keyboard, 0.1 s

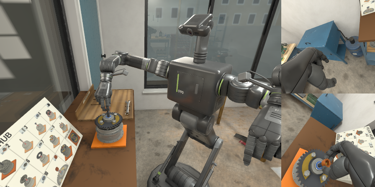R -177 419 710, 0 100 1, -13 1 -99, 18, tips 15 30 124, 24 62 125, 6 63 125, -10 42 56, -22 42 51. L 289 317 296, -1 100 0, 74 0 68, 33, tips 15 -14 124, 15 -80 125, 6 -43 74, -10 -40 66, -21 -39 60. Base. Camera 617, 0 43 90, 100 0 0

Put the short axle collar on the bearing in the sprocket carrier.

R> x15 L> x1
